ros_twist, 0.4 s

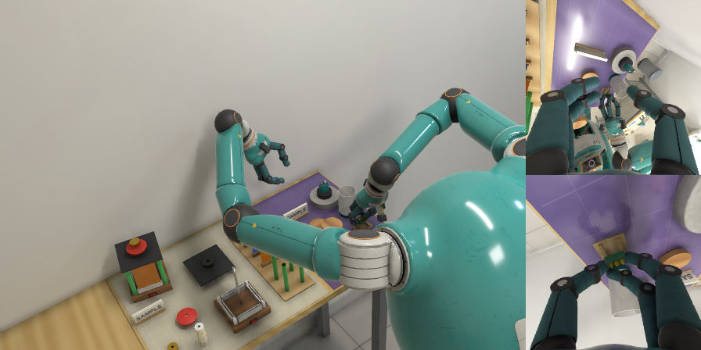R 409 -33 41, 37 1 -93, 22 97 10, 8, tips 0 -15 144, 12 23 147, -12 -3 142. L 583 122 177, -15 -51 -85, 43 -80 41, 38, tips 0 28 146, 12 -27 146, -12 -27 147. Base. Camera -524 706 1161, 71 -34 -62, -50 -86 -11

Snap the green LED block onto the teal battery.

right_twist: {linear: {x: 0.059, y: 0.006, z: 0.180}, angular: {x: 0.00, y: 0.00, z: 0.00}}
right_gripper: {position: 0.000}
right_thumb: {thumb_x: 0.000, thumb_y: -0.009, thumb_z: 0.006}
right_index: {index_x: 0.000, index_y: 0.007, index_z: 0.004}
right_middle: {middle_x: 0.000, middle_y: 0.010, middle_z: 0.005}
left_twist: {linear: {x: 0.000, y: 0.000, z: 0.000}, angular: {x: 0.00, y: 0.00, z: 0.00}}
left_gripper: {position: 0.038}
left_thumb: {thumb_x: 0.000, thumb_y: 0.000, thumb_z: 0.000}
left_index: {index_x: 0.000, index_y: 0.000, index_z: 0.000}
left_middle: {middle_x: 0.000, middle_y: 0.000, middle_z: 0.000}
cmd_vel: {linear: {x: 0.000, y: 0.000}, angular: {z: 0.000}}
